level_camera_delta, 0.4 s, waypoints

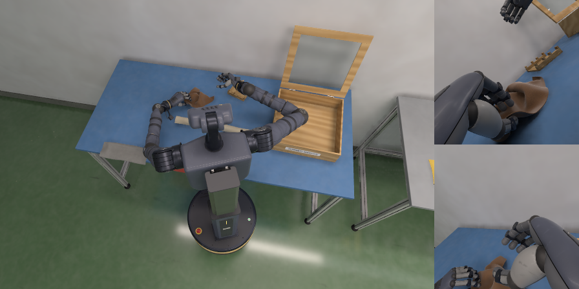R -35 1269 1097, -88 47 8, 5 -9 99, 40, tips 15 20 124, 21 74 125, 4 75 125, -13 75 121, -27 77 109. L -243 1455 1100, 54 74 40, -60 67 -44, 16, tips 15 -31 125, 21 -61 126, 4 -62 126, -13 -63 122, -27 -66 109. Base. Camera 2341, -3 88 47, 100 4 0

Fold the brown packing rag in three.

R500500500500500500499t500500500m500500499l500500500 L500500500500500500484t500492500i500510500m500509500r500509500l500510500
